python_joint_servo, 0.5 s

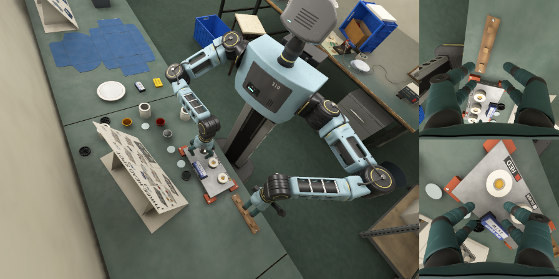R joints 57 25 -75 108 -119 98 131, 389 -37 90, 0 1 -100, -59 81 0, 47, tips 18 -31 131, 19 32 131, -19 31 131, -19 -31 131. L joints 93 70 -102 117 -93 81 47, 419 286 152, 0 0 -100, 100 1 0, 46, tips 19 31 131, 19 -31 131, -19 -32 131, -19 31 131. Torso joints 731. Base. Camera 798 191 944, -49 -25 -84, -69 70 19
right.servo_j([0.989, 0.441, -1.310, 1.881, -2.077, 1.703, 2.278])
right.gripper.move(0.047)
right.move_thumb(0.018, -0.031, 0.131)
right.move_index(0.019, 0.032, 0.131)
right.move_middle(-0.019, 0.031, 0.131)
right.move_ring(-0.019, -0.031, 0.131)
left.servo_j([1.622, 1.227, -1.773, 2.042, -1.631, 1.422, 0.827])
left.gripper.move(0.046)
left.move_thumb(0.019, 0.031, 0.131)
left.move_index(0.019, -0.031, 0.131)
left.move_middle(-0.019, -0.032, 0.131)
left.move_ring(-0.019, 0.031, 0.131)
torso.move(0.731)
base.move(0.000, 0.000, 0.000)

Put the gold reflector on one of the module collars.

right.servo_j([0.975, 0.790, -1.219, 1.877, -1.988, 1.601, 1.952])
right.move_thumb(0.019, -0.031, 0.131)
left.move_index(0.019, -0.032, 0.131)
